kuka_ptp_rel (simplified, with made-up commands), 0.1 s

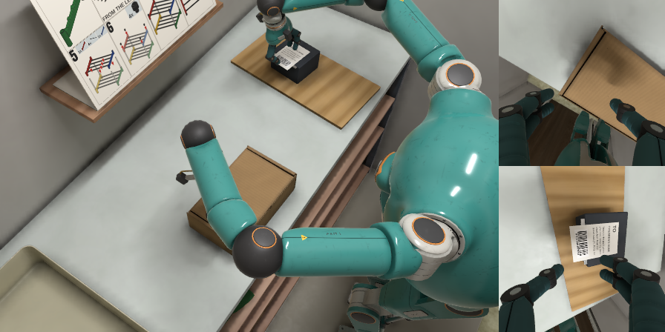R joints 113 70 -83 80 -88 104 -34, 554 -359 152, -13 -29 -95, -36 -88 32, 52, tips 0 -35 145, 12 34 147, -12 34 146. L joints 119 62 -88 86 -68 99 -24, 509 210 148, -25 10 -96, 27 -95 -16, 82, tips 0 50 145, 12 -49 147, -12 -49 146. Torso joints 408. Base. Camera 229 743 1195, 21 -53 -82, -93 -37 0

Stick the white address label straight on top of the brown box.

R: PTP_REL {A1 -0.11, A2 0.16, A3 -0.11, A4 -0.89, A5 -0.61, A6 -0.23, A7 -1.95}
R: GRIP(52.7)
L: GRIP(82.1)
